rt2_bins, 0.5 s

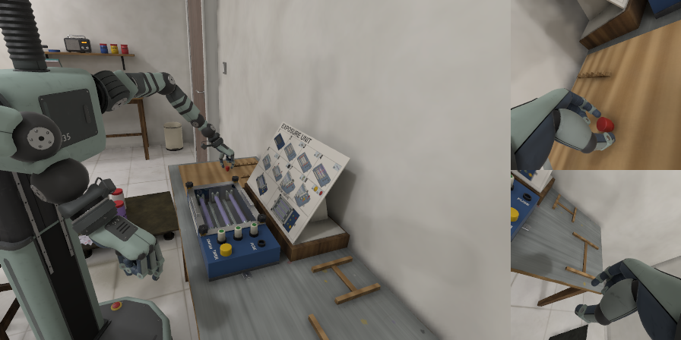R 440 -245 1012, 0 0 -100, 100 0 0, 23, tips 13 15 105, 13 64 106, 6 37 63, -8 34 55. L 345 627 834, 0 0 -100, -100 -2 0, 18, tips 12 -18 105, 12 -61 105, 5 -36 62, -8 -34 56. Base. Camera 684 -552 1376, -15 90 -42, 98 18 4

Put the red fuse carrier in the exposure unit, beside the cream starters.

0 128 128 128 128 128 128 182 128 128 128 128 128 128 128 128 128 128 128 128 128 128 127 128 128 128 222 128 123 128 128 132 128 128 128 128 128 128 128 128 128 128
